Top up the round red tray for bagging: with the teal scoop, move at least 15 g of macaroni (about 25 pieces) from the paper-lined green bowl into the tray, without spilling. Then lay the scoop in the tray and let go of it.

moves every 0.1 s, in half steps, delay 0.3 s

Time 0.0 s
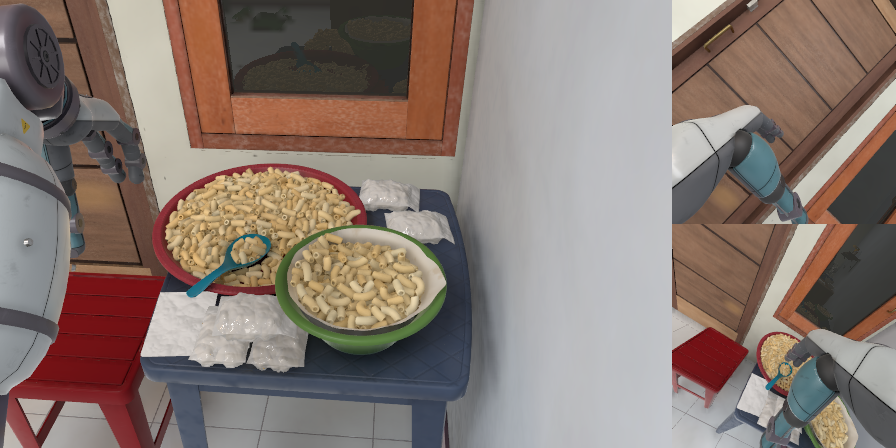C538 R429601389500600500510500600119t521486652i530630654m506630655e430599263 L295614467591501543540528413119t521513652i530370654m506370654e193621328

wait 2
Ri501500500m501500500
Ri503500500m502500500
Rm503500500
Ri503501500
hold
L500500500
hold
Ri500497501
R523502511502508495500t500503501i500494501m500496500
R559508527508520486500t500507501i500491501m500493500
R582512537510528481500t500510501i500490500m500490500
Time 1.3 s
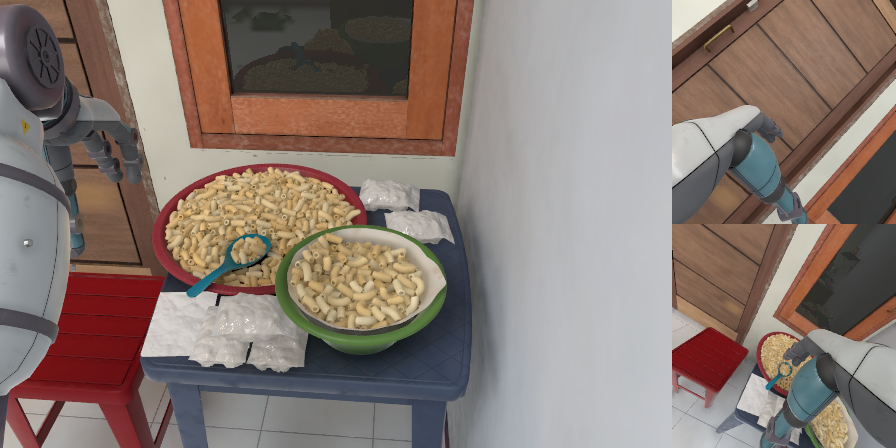C538 R429601389500600500510500600119t521486652i534630654m509630655e430599263 L295614467591501542540528413119t521513652i530370654m506370654e193621328

R581516540511532479500t500511501i500490500m500489500
R572516539512532476500t500510500i500489500m500489500
R563516536512532476500t500511500i500489500m500489500
R555516533512532476500t500511500i500489500m500489500
R548520531513532478500t500511500i500489500m500489500
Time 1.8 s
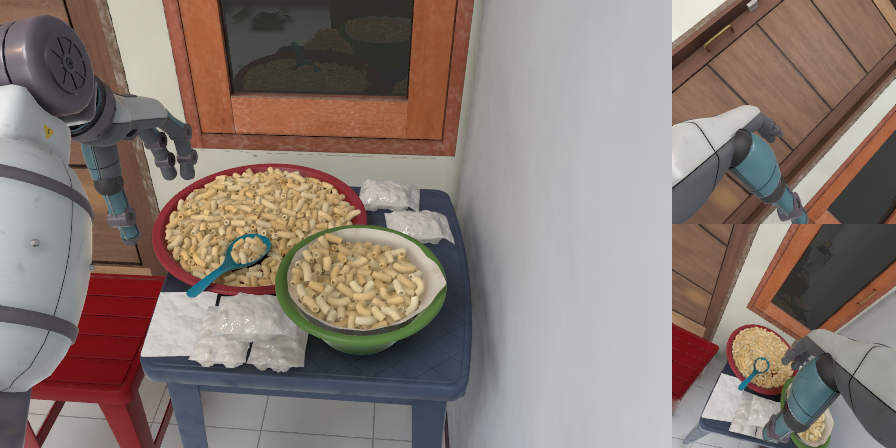C538 R447604397515599505531490595096t521499654i534614655m509617654e429602268 L295614467591501543540528413119t521513652i530370654m506370654e193621328

R539522530515532477500t500511500i500489500m500488500
R530522529515532477500t500510500i500489500m500488500
R521524526512532476500t500509500i500489500m500488500
R514524525512534476500t500509500i500489500m500489500
R507526525513534478500t500509500i500494500m500494500
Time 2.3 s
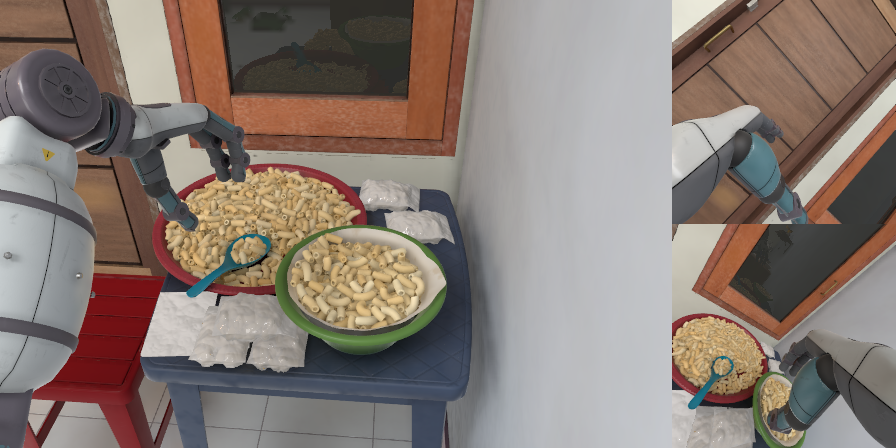C538 R459609405534594509552473581062t521516653i534597655m509599655e420612275 L295614467590501543540528413119t521513652i530370654m506370654e193621328

R498526524515532477500t500510500i500495500m500495500
R493528522513532478500t500499500i500498500m500499500
R486528520512532476500t500505499i500494499m500494499
R482528520513532478500t500501500i500499500m500498500
R475530520513532478500i500499500m500499500
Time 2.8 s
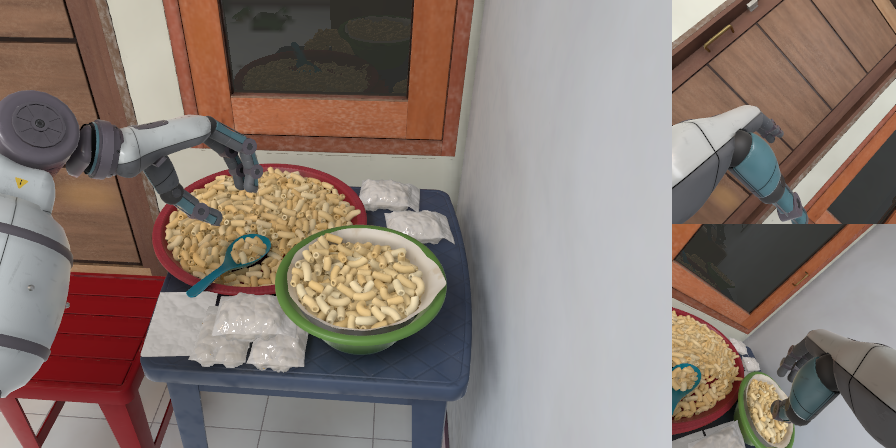C538 R461614411552585506566455560039t521528654i534586655m509588655e403625286 L295614467590501543541528413119t521513652i530370654m506370654e193621328

R468532518513532478500t501510498i499497499m500497499e438524538
R463534516513532478500t500502500i500501500m501500500e468514533
R459532515513530478500i500502500e490508531
R456534514514532480500m500501501e496508540
R449532513514532480500e488508547
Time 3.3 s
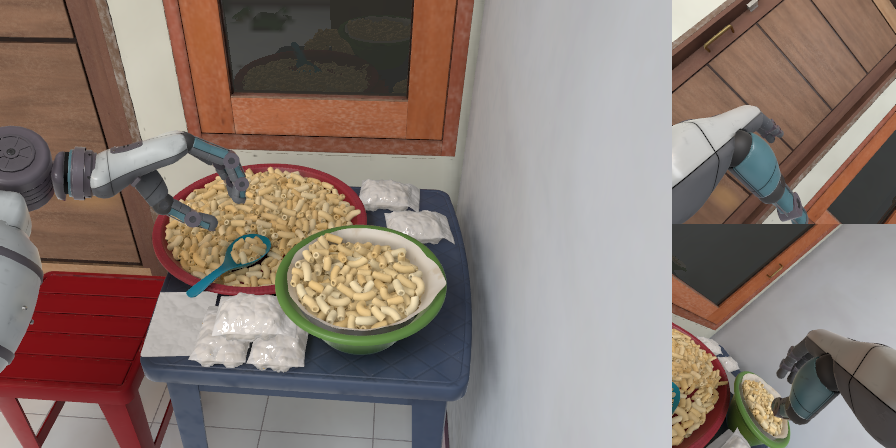C538 R455621415568573498569437535029t522534652i533582654m509584654e386632297 L295614467590501543541528413119t521513652i530370654m506370654e193620328

R447534511514532480500e494506553
R440534512512532481500e487508556
R440534510514532480500e468510563
R433536508514534480500
R427538506512534481500e418512565
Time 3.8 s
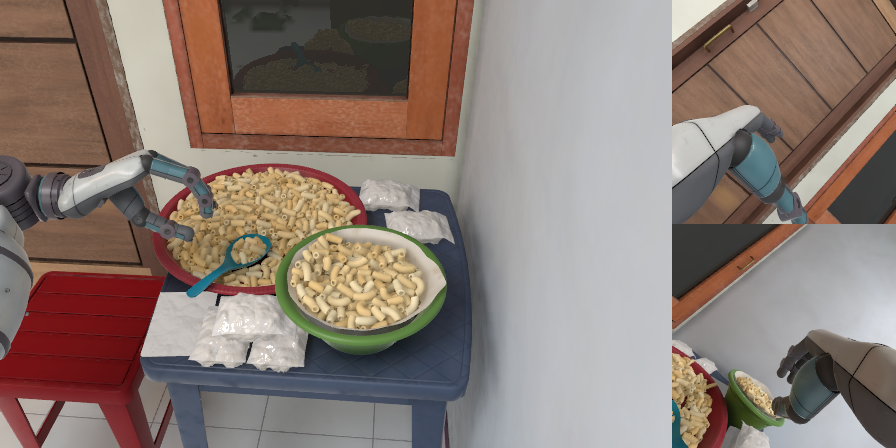C538 R444627418578562488563423511034t522531653i534585654m509585655e384634305 L295614467590501543541528413119t521513652i530370654m506370654e193621328

R442528505510526486500e430508552
R469516503
hold
hold
hold
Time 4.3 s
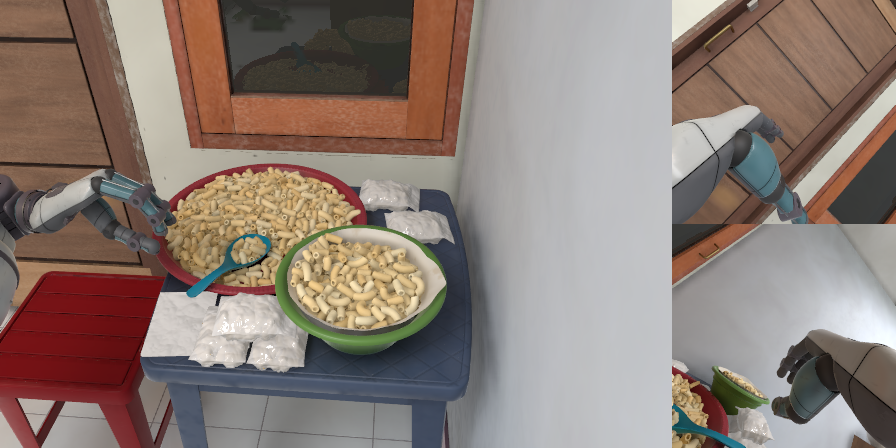C538 R428634419582551475550414488034t522531653i534585654m509585655e371636320 L295614467591501543541528413119t521513652i530370654m506370654e193621328

R503536507
R507572512
R509594514
R511590513
R509580512
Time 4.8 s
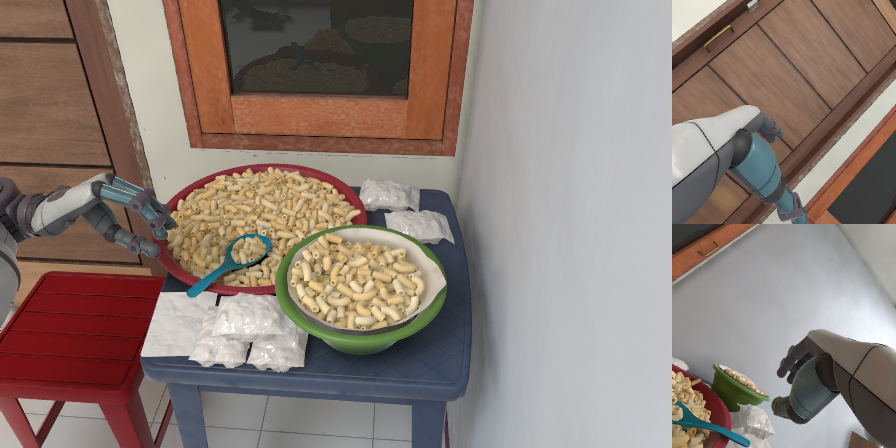C538 R428639420582551474550414488034t522531653i534585654m509585655e370637321 L295614467591501543540528413119t521513652i530370654m506370654e193620328

R506564511
R503536507
R501514502
hold
hold
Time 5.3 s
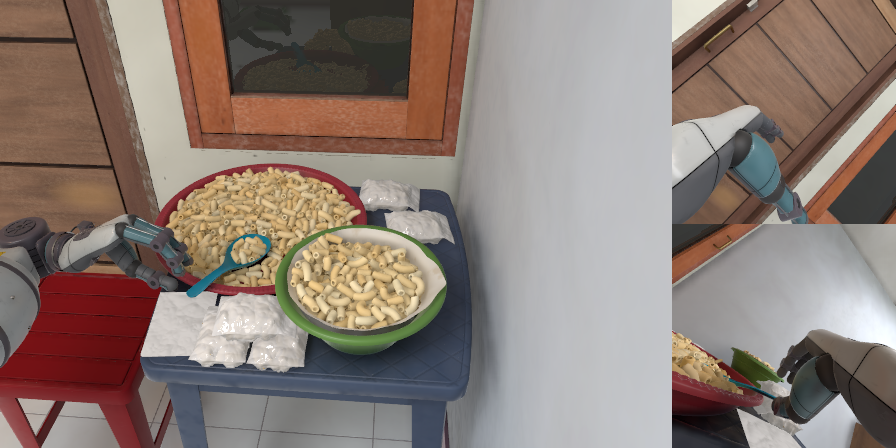C538 R430659424582551474549414488034t522531653i534585654m509585655e368636326 L295614467591501543540528413119t521513652i530370654m506370654e193621328

R522512492
R543522484
R554522478
R544512479
R534504483
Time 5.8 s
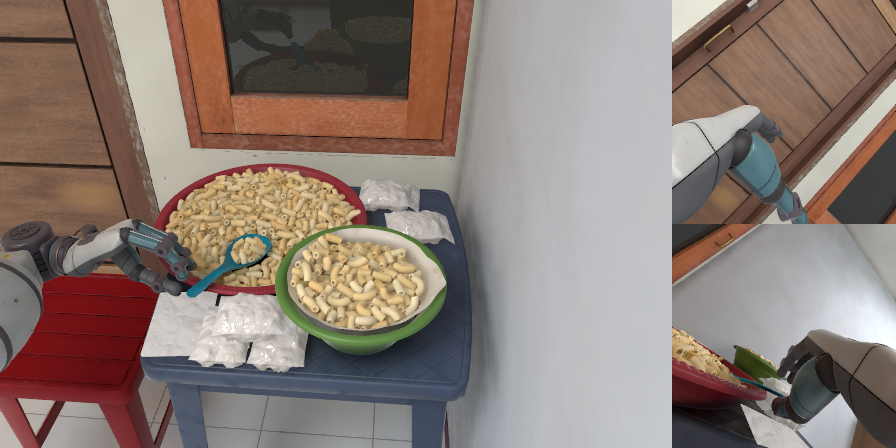C538 R433660423582551474550414488034t522531653i534585654m509585655e368636326 L295614467591501542540528413119t521513652i530370654m506370654e193620328

R526498488
R517490494496500501500
R508482499493500503500
R503474503488502507500
R502474506482504509500
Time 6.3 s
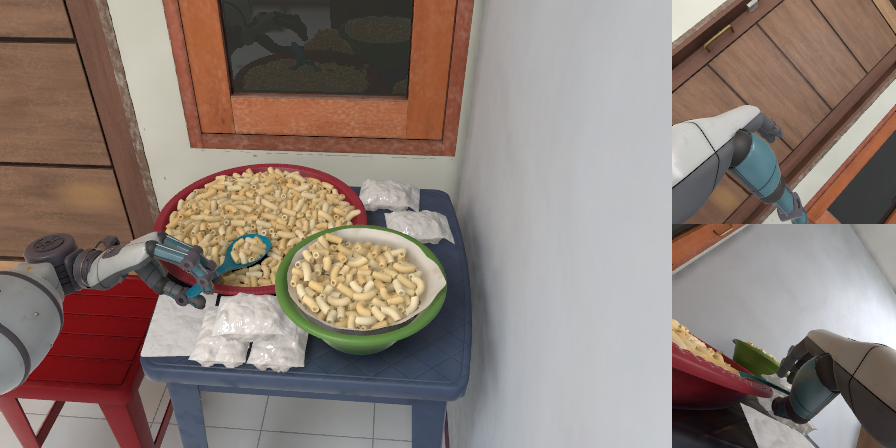C538 R442662419582551474550414488034t522531653i534585654m509585655e373636322 L295614467591501542540528413119t521513652i530370654m506370654e193620328

R504474509478506508500
R506478515476506505500
R508486521482506503500
R510494522488504502500
R510498522
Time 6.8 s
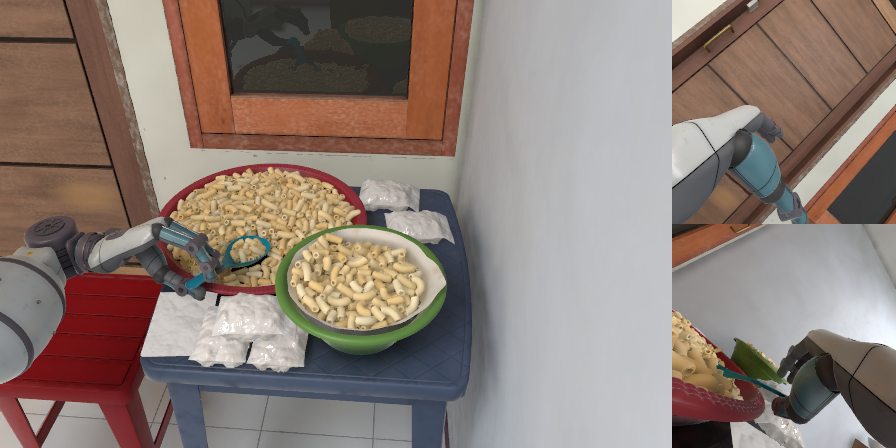C538 R443656420578551463555417500034t522531653i534585654m509585655e375636325 L295614467591501542540528413119t521513652i530370654m506370654e193620328

R509498518
R506502511
hold
hold
hold
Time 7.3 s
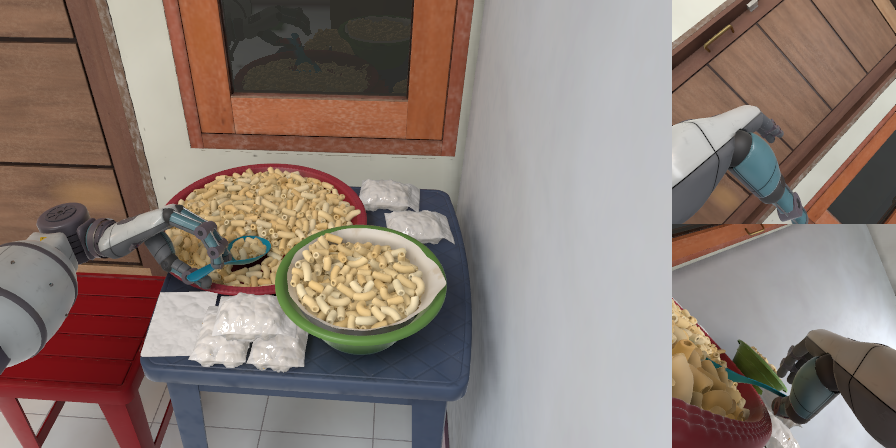C538 R445655424576550459556417504034t522531653i534585654m509585655e376635331 L295614467591501543540528413119t521513652i530370654m506370654e193620328

Rt500501500m500499500
Rt500505500i500497500m500496500
Rt500506500i500496500m500495500
Ri500496500m500495500
Rt500505500i500495500m500495500
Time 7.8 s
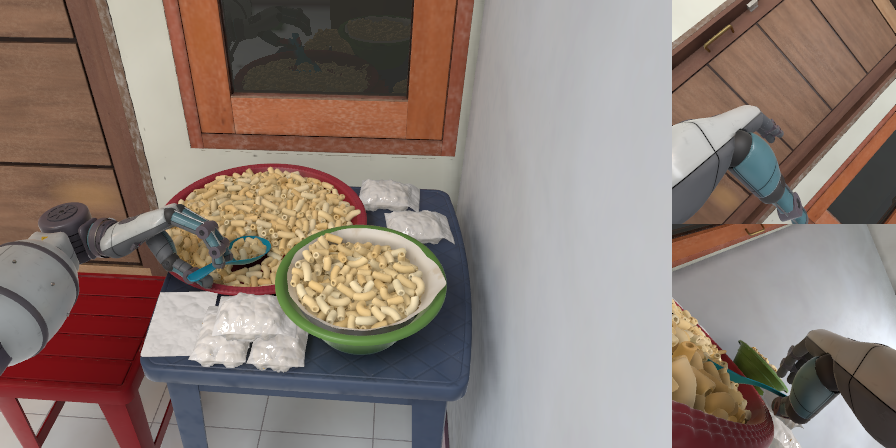C538 R446655424576550459556417504032t522532653i534585654m509584655e376635331 L295614467591501542540528413119t521513652i530370654m506370654e193620328

R500500500500502500500t500504500i500495500m500495500
Rt500504500i500495500m500495500
Rt500504500i500495500m500495500
Rt500505500i500495500m500495500
Rt500505500i500495500m500494500
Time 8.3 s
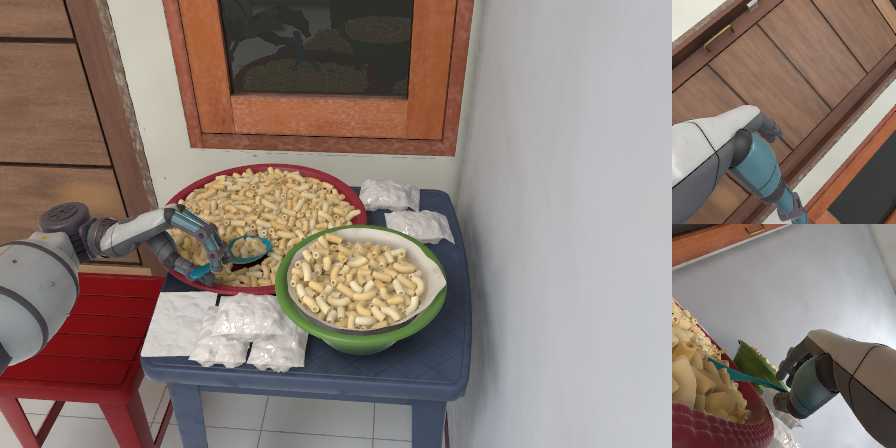C538 R446655424576550459556417503017t522539653i534577655m509576655e376635331 L295614467591501542540528413119t521513652i530370654m506370654e193620328

Rt500505500i500495500m500494500
Rt500505500i500495500m500494500
Rt500505500i500495500m500495500
Rt499505500i500495500
Rt500505498i499497499m500497498
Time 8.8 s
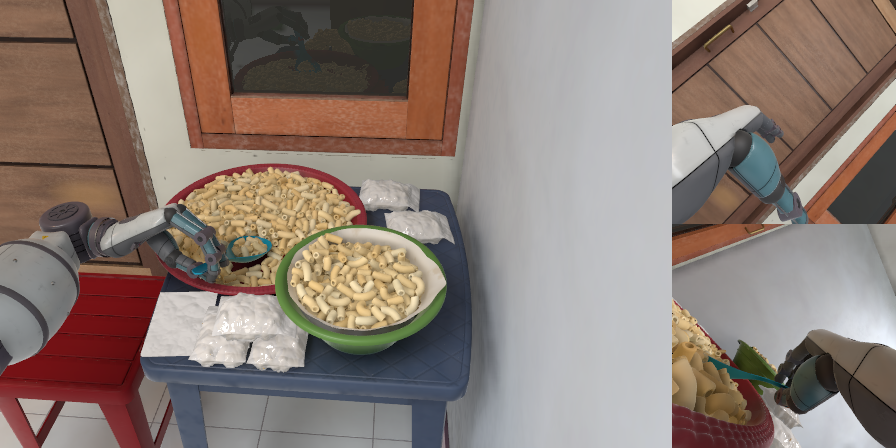C538 R446655424576550459556417503003t522546654i534570655m509568655e376635331 L295614467591501542540528413119t521513652i530370654m506370654e193620328

Rt501514495i498494497m499494496
Rt503522490i498490495m499490494
Rt503522491i498490496m499490495
Rm499490495
hold
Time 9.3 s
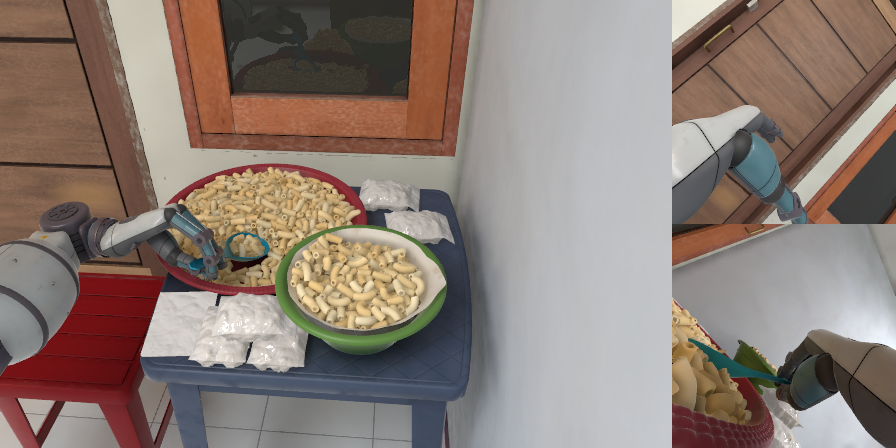C538 R446655424576550459556417503000t522553652i533565653m508563653e376635331 L295614467591501542540528413119t521513652i530370654m506370654e193620328

hold
hold
hold
hold
hold
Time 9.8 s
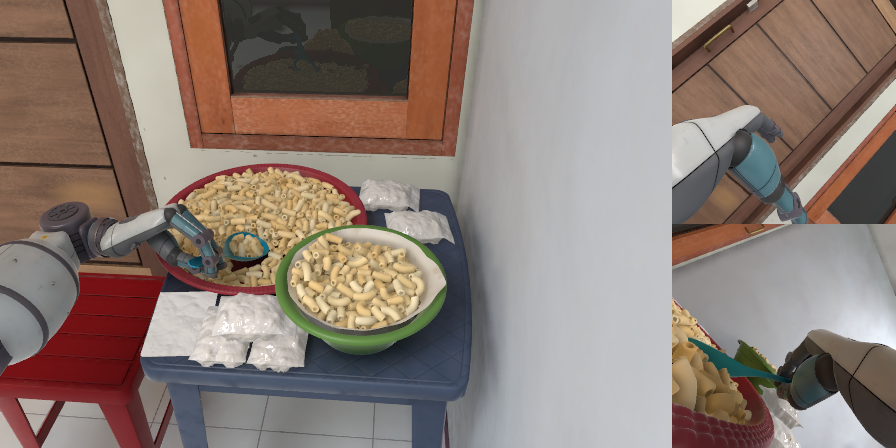C538 R446655424576550459556417503000t522554651i533565654m508562653e376635331 L295614467591501542540528413119t521513652i530370654m506370654e193620328

hold
hold
hold
hold
hold
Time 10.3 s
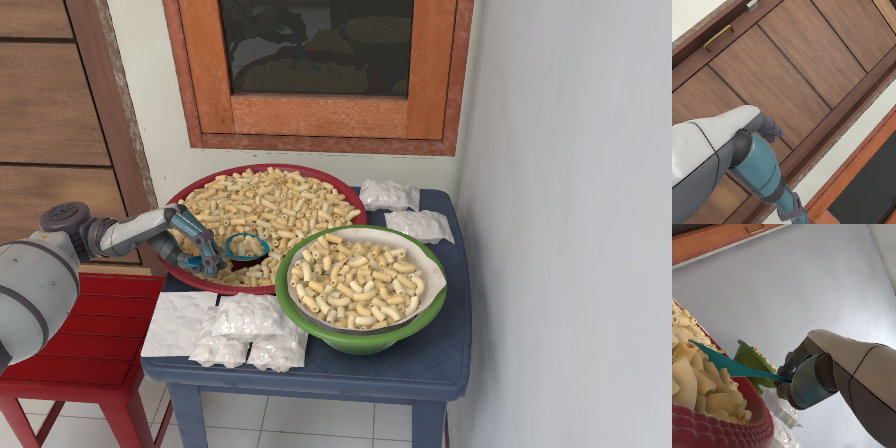C538 R446655424576550459556417503000t522554651i533565654m508562653e376635331 L295614467591501542540528413119t521513652i530370654m506370654e193620328

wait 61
Rt502517493i498492497m500493496
Rt501504497i500502499m501503499
R502502499t500485501i502514500m501516501
Rt500482502i502518501m501523503
R504502499t499479503i501515501m500518502
Rt499486502i499510501m500510501
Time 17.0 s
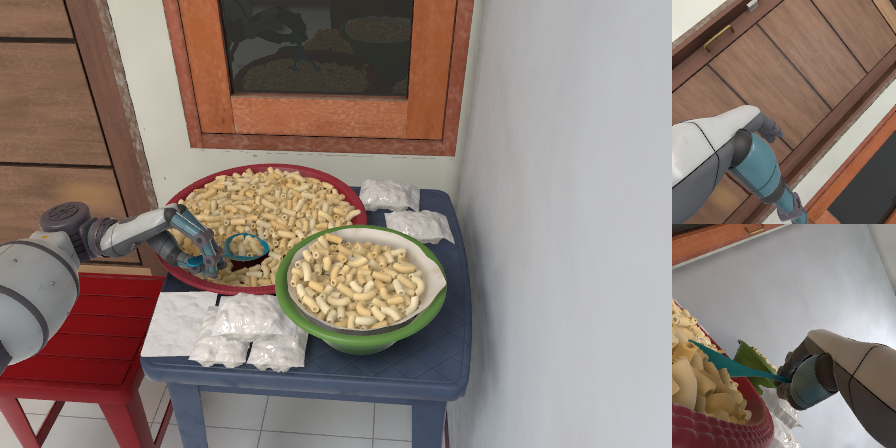C538 R446655424576550459556417503000t522553651i533568653m509566652e376635331 L295614467591501542540528413119t521513652i530370654m506370654e193620328

R501500497t500492500
R498500494
R496500489500498500500
R494500485502496499500
R493500481504496499500e506502470
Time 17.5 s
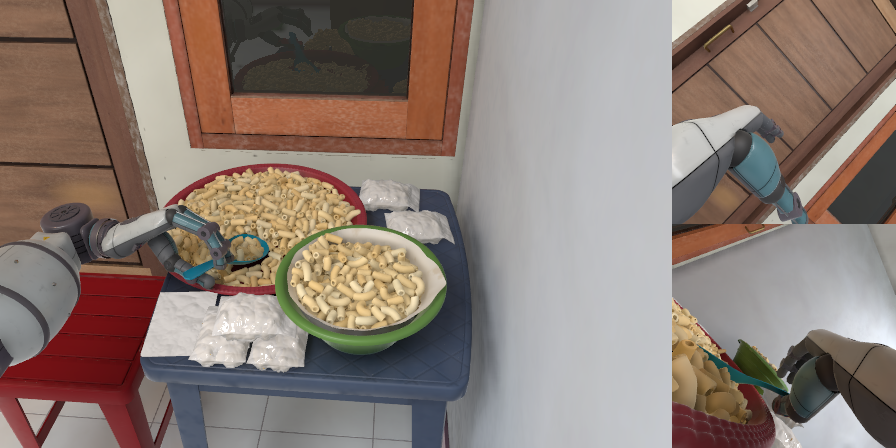C538 R446656423576550459556417503034t521531653i533585655m509585655e376635331 L295614467591501542540528413119t521513652i530370654m506370654e193620328

R492502478507496497500
R490508480513496495500
R492516484519494493500
R493522488520494490500
R496526491517496487500
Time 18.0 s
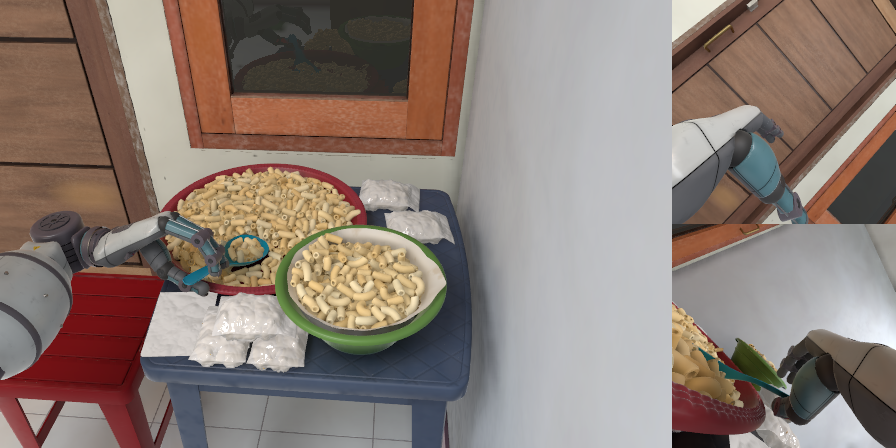C538 R444656420578551463555417502035t522530653i533585655m509585655e376635325 L295614467591501542540528413119t521513652i530370654m506370654e193620328

R496526495514498491500
R492524501511500494500
R485514506508500499500
R480508510
R485502510501500502500
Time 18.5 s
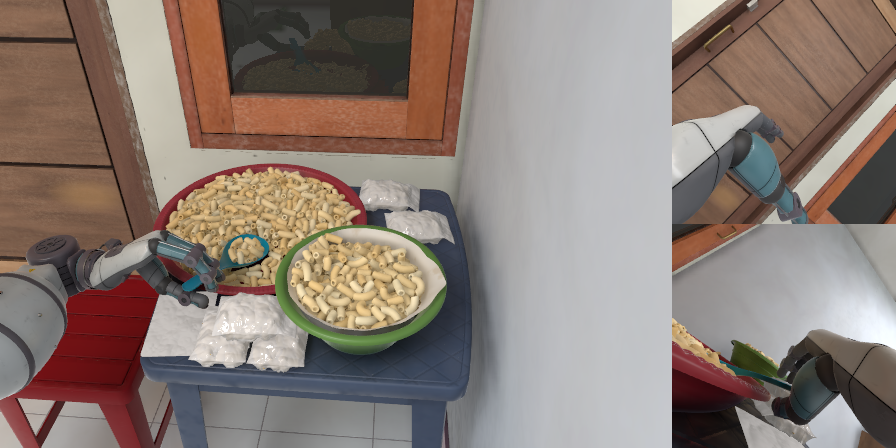C538 R443662418583549473548413490035t522530653i533585655m509585655e375636321 L295614467591501542540528413119t521513652i530370654m506370654e193620328

hold
hold
R502500499
hold
hold
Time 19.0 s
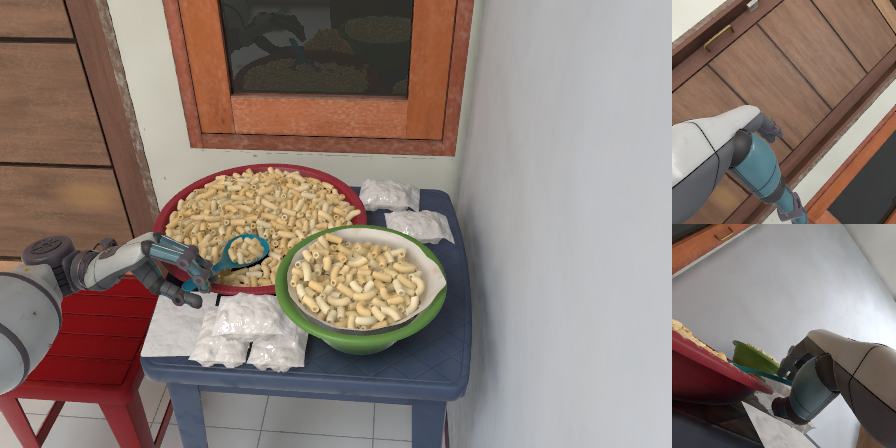C538 R440663419583549474548413489035t522530653i533585655m509585655e373636323 L295614467591501542540528413119t521513652i530370654m506370654e193620328

hold
hold
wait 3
R493490505497500503500
R488480509493500505500
R489470511488502507500
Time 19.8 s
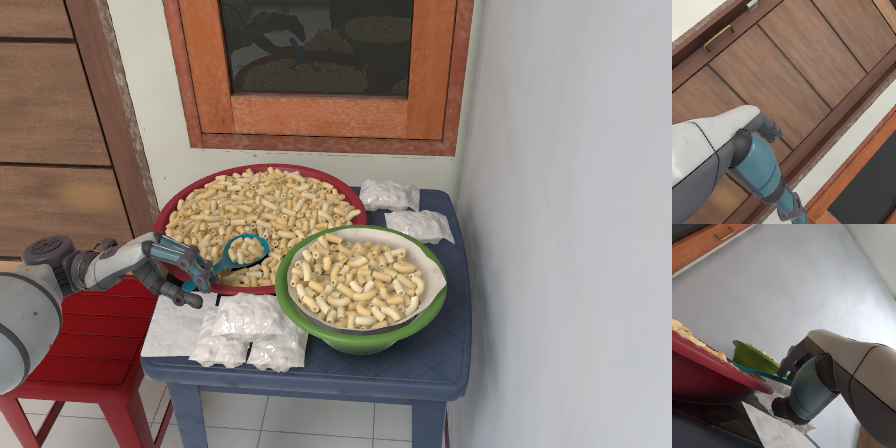C538 R440663419583549474548413489035t522530653i533585655m509585655e373636323 L295614467591501543540528413119t521513652i530370654m506370654e193620328

R497470510481504507500
R504474511478506508500
R507482512478508508500
R508488516483506506500
R509494518491506504500
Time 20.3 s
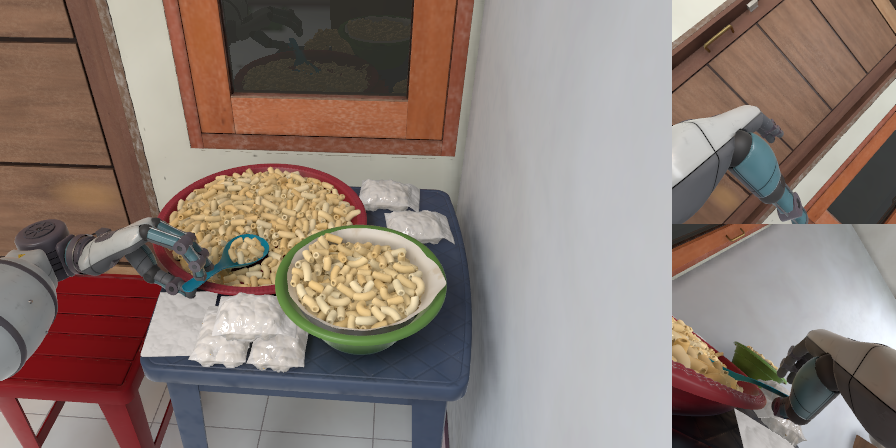C538 R439657421579551466553415498035t522530653i533585655m509585655e373636325 L295614467591501542540528413119t521513652i530370654m506370654e193620328

R511498517
R510500515498502501500
R506500511
hold
hold
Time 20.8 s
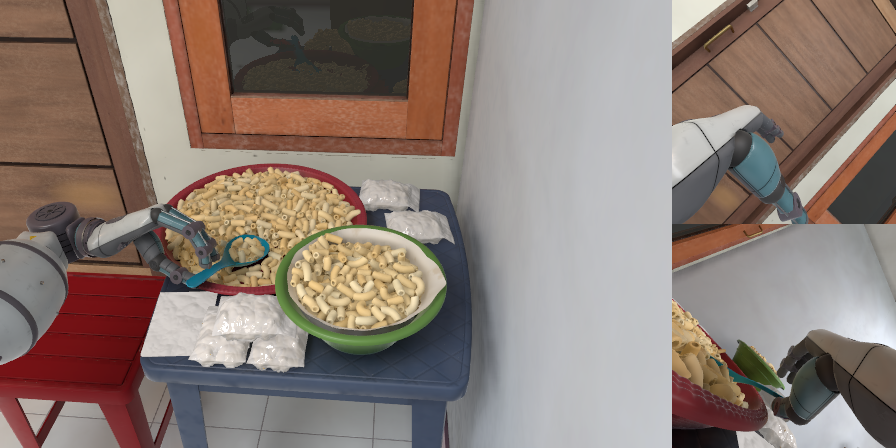C538 R441655425576550459556417503035t522530653i533585655m509585655e373635332 L295614467591501543540528413119t521513652i530370654m506370654e193620328

hold
hold
hold
hold
hold
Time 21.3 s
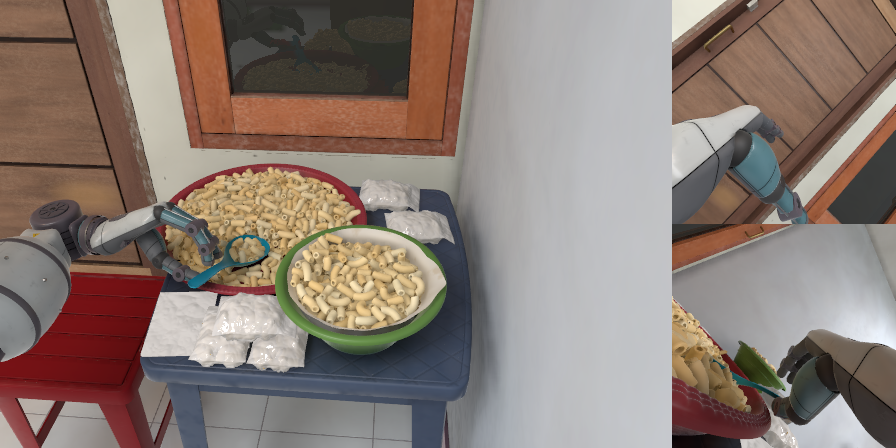C538 R441655426576550459556417503035t522530653i533585655m509585655e374635333 L295614467591501542540528413119t521513652i530370654m506370654e193620328

hold
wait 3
Rt500502500i500498500m500497500
Rt500505500i500495500m500494500
hold
Rt500504500i500495500m500494500
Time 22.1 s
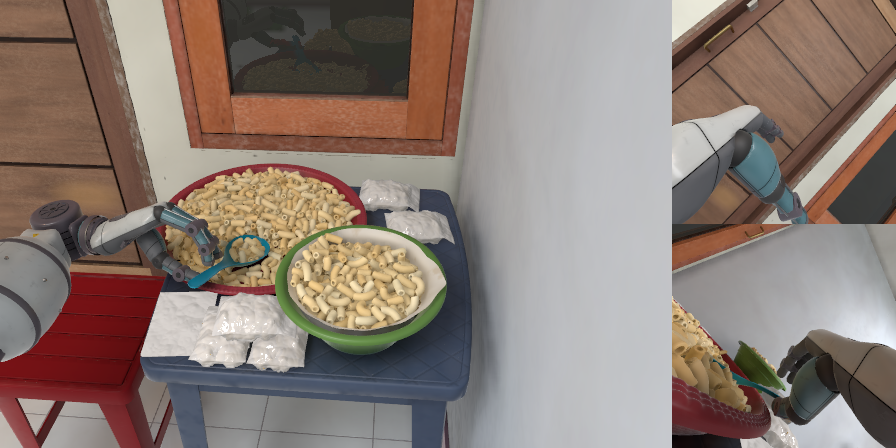C538 R441655426576550459556417503035t522530653i533585655m509585655e374635333 L295614467591501542540528413119t521513652i530370654m506370654e193620328

Rt500503500i500495500m500494499
Rt500503500i500495500m500494500
Rt500503500i500495500m500494500
Rt500504500i500495500m500495500
Rt500504500i500495500m500494500
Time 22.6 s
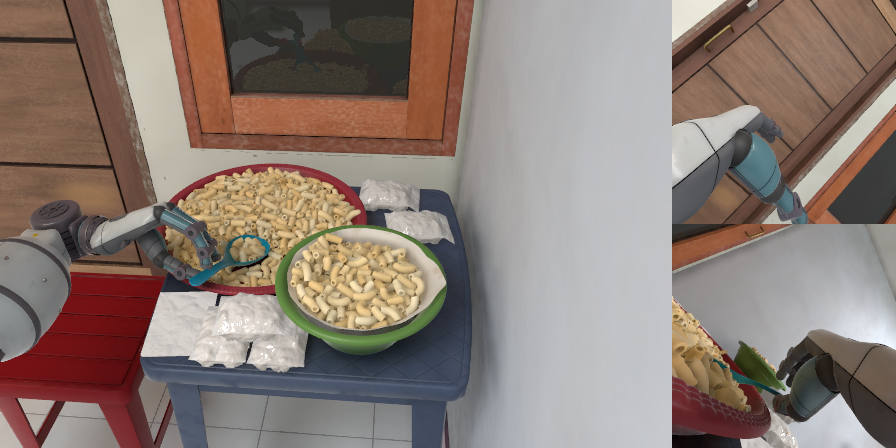C538 R441655426576550459556417503021t522536653i533578655m509576654e374635333 L295614467591501542540528413119t521513652i530370654m506370654e193620328

Rt499504500i500494500m500494500
Rt499504500i500494500m500495500
Rt500504500i500494500m500496500
Rt500505500i500495500
Rt500505500
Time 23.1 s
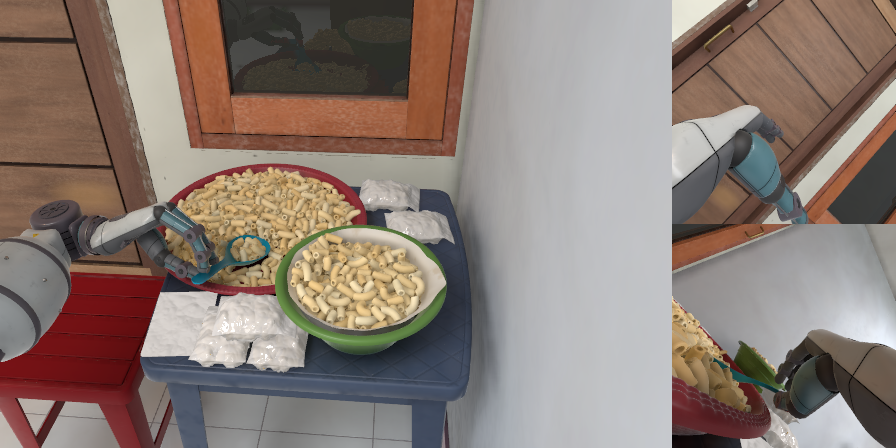C538 R441655426576550459556417503008t521541653i534570655m509567655e374635333 L295614467591501542540528413119t521513652i530370654m506370654e193620328

Rt500505500
Rt500505500
Rt500505500
Rt500506498i499497498m499497498
Rt501513495i498493497m499493496
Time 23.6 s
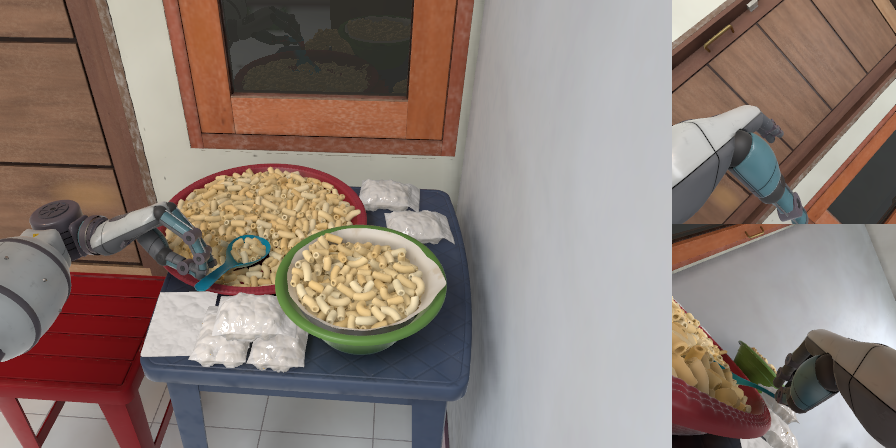C538 R441655426576550459556417503000t521547653i534565655m509564655e374635333 L295614467591501542540528413119t521513652i530370654m506370654e193620328

Rt501510496i499494498m499495497
Rt501506498i500497499m500497499
Rt500501500i500499500m500499500
hold
hold
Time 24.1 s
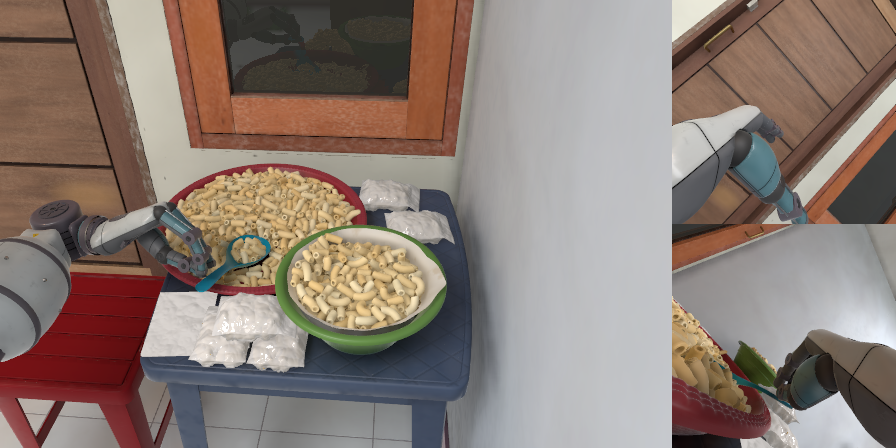C538 R441655426576550459556417503000t521552652i533563654m509563654e374635333 L295614467591501542540528413119t521513652i530370654m506370654e193620328

Rm500499499
hold
hold
hold
Rm500499500
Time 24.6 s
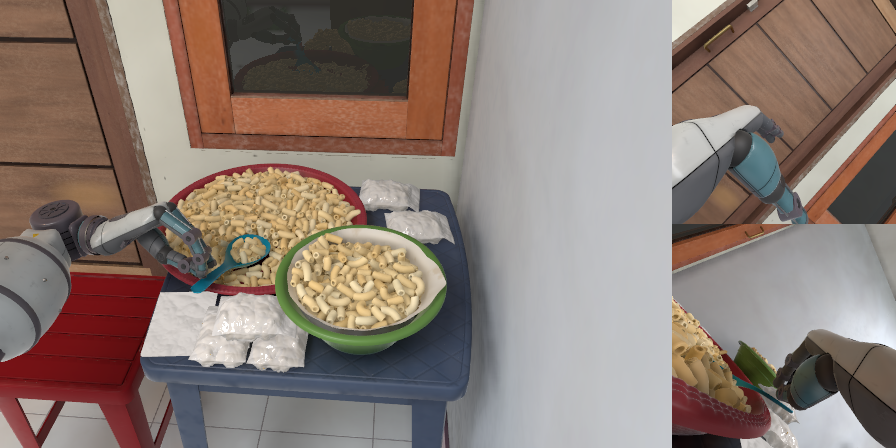C538 R441655426576550459556417503000t521550653i533564655m509563654e374635333 L295614467591501542540528413119t521513652i530370654m506370654e193620328

hold
hold
hold
hold
hold
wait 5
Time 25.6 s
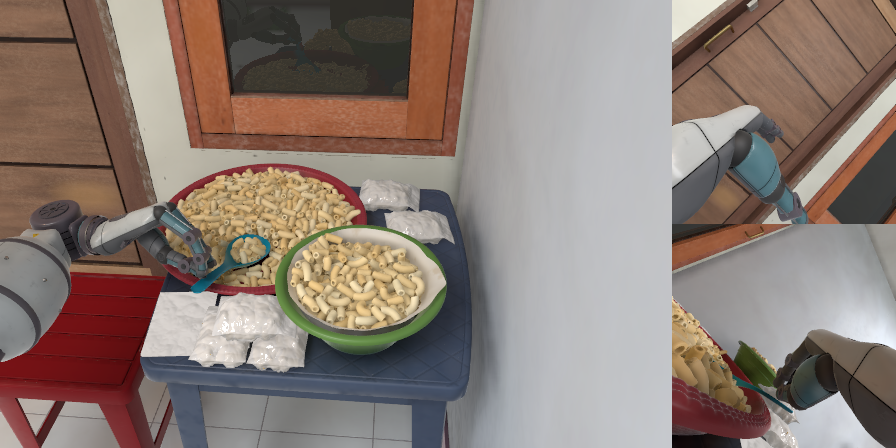C538 R441655426576550459556417503000t521550653i533564655m509564654e374635333 L295614467591501542540528413119t521513652i530370654m506370654e193620328

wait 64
R494498502t500502499i500499499
R488498502t500497500i501505501m500505500
R485498499502498499500t500487500i501514501m500509499
R486502492506496498500t501484501i501520501m501516501
R489504487507496495500t500483500i499516499m500516500
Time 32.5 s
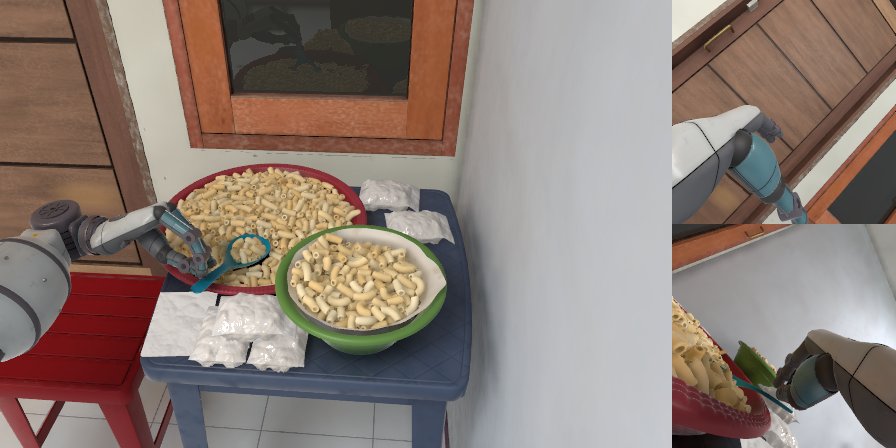C538 R440655426576550459556417503000t521550653i534564654m509564654e373635333 L295614467591501542540528413119t521513652i530370654m506370654e193620328

R488506485508496493500t500490500i499510499m500513501
R493510488508496493500
R496514489507498495500
R499514492505498496500
R500512494503498497500
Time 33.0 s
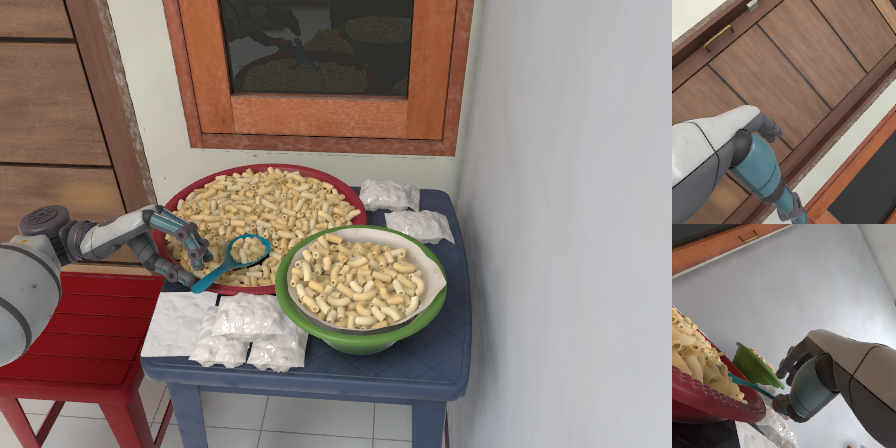C538 R437656424579549464553415501032t521532653i534584654m509583654e372636328 L295614467591501542540528413119t521513652i530370654m506370654e193620328

R504512494501498497500
R509508495
R514504493
R520500490
R524500489498500501500
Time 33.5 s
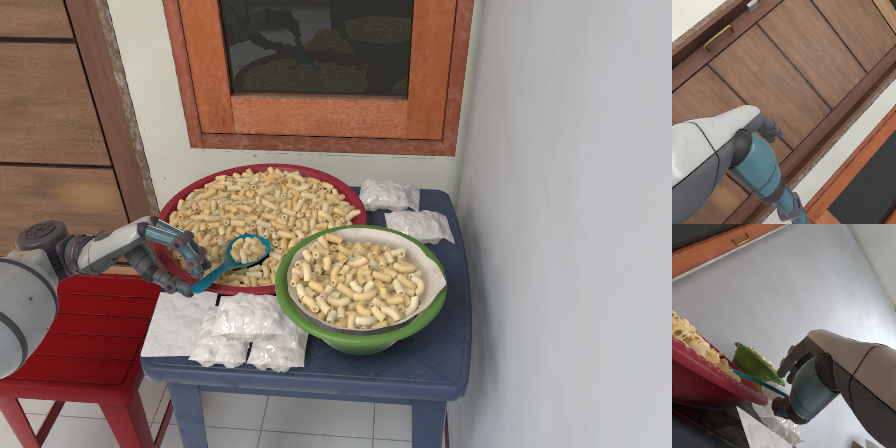C538 R438659422581548467551414499034t521531653i533585654m509585655e373636326 L295614467591501542540528413119t521513652i530370654m506370654e193620328

R524498491496502501500
R518492497493502503500
R510486505491504504500
R505486509489504504500
R505490513488504502500
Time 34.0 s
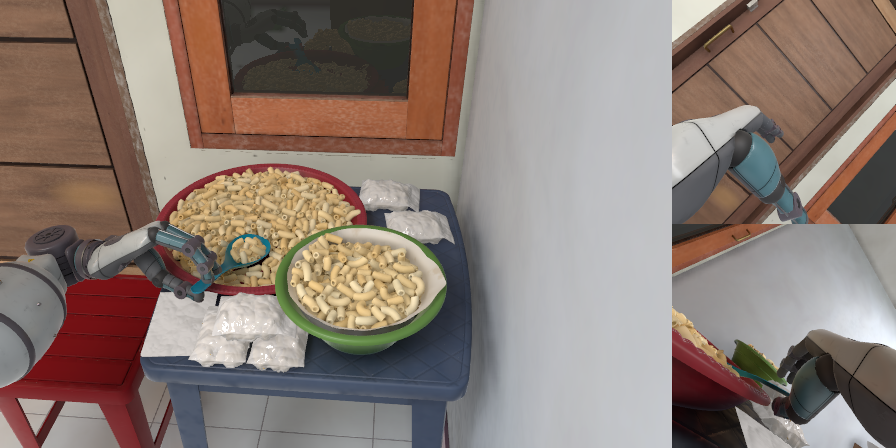C538 R443659420581548465551414500034t521531653i533585654m509585655e375636325 L295614467591501542540528413119t521513652i530370654m506370654e193620328

R506496517490500497500
R505498519493498492500
hold
hold
R500500500
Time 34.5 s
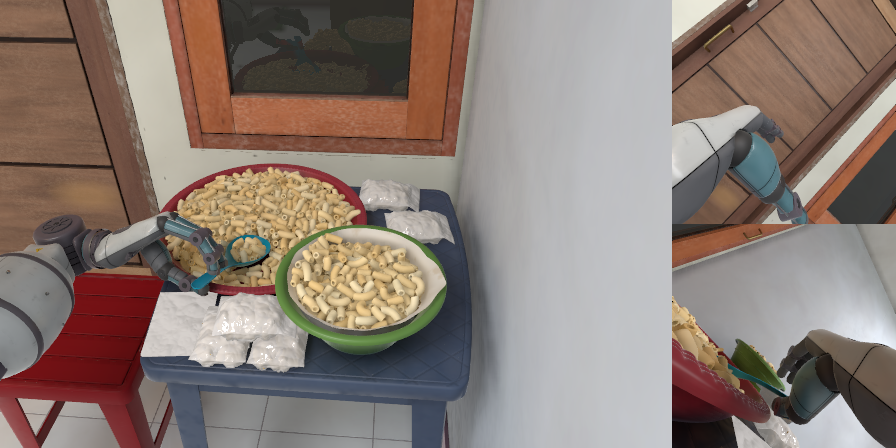C538 R444656422580545459552415507034t521531653i533585654m509585655e377635329 L295614467591501542540528413119t521513652i530370654m506370654e193620328

hold
hold
hold
hold
hold
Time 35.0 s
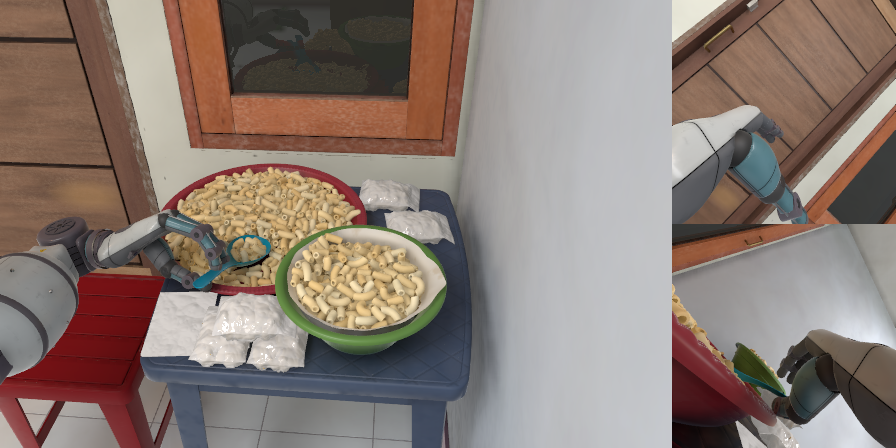C538 R445656423581543459550414508034t521531653i533585654m509585655e377635330 L295614467591501542540528413119t521513652i530370654m506370654e193620328

hold
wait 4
R500498506
R502498510
R502498510
hold
